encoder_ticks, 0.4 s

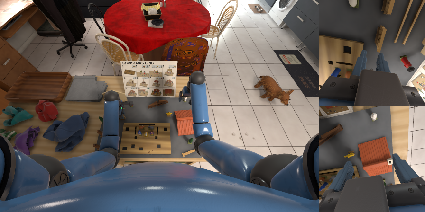R joints -4 18 97 0 -109 4, 553 -186 210, 10 0 -99, 0 -100 0, 94. L joints 6 9 90 0 -99 83, 491 261 102, 0 0 -100, 100 0 0, 27. Torso joints 801. Base. Head 0 60. Camera 97 0 910, 50 0 -87, 0 -100 0
2007,2252,3153,2046,808,2089,94,2120,2153,3069,2051,921,2998,27,801,0,0,2048,2047,2730

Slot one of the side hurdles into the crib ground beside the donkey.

2007,2251,3154,2046,807,2088,94,2163,2190,3018,2047,939,2954,27,801,0,0,2048,2047,2730
